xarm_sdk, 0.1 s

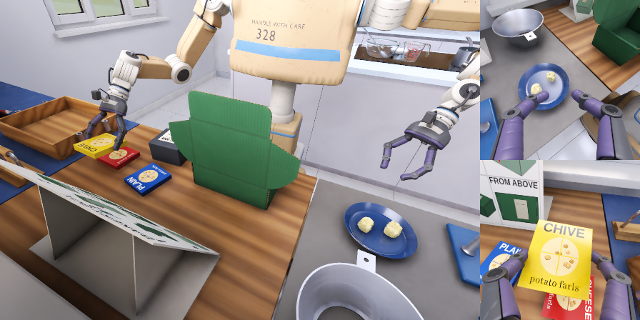R 529 -440 913, 72 3 -70, 5 -100 1, 95, tips 0 -57 146, 0 55 148. L 344 389 942, 59 -41 -70, -57 -82 0, 36, tips 0 27 146, 0 -25 146. Base. Camera 924 185 1319, -73 -29 -61, -39 92 2
right.set_servo_cartesian([528.8, -439.8, 913.4, 179.5, -45.8, 3.0])
right.set_gripper_position(643)
right.move_thumb(0.0, -56.9, 146.4)
right.move_index(0.0, 55.2, 147.6)
left.set_servo_cartesian([343.8, 389.2, 941.7, 179.9, -45.7, -34.9])
left.set_gripper_position(241)
left.move_thumb(0.0, 27.0, 146.0)
left.move_index(0.0, -25.4, 146.1)
base.move(0.0, 0.0, 0.0)

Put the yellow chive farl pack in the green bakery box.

right.set_servo_cartesian([538.1, -429.1, 913.7, 180.1, -46.0, 3.8])
right.set_gripper_position(543)
right.move_thumb(0.0, -37.5, 146.6)
right.move_index(0.0, 24.0, 145.5)
left.set_servo_cartesian([343.8, 388.6, 942.0, 179.9, -45.7, -35.0])
left.move_thumb(0.0, 26.5, 145.5)
left.move_index(0.0, -25.7, 146.2)
base.move(-0.2, 1.9, -1.2)
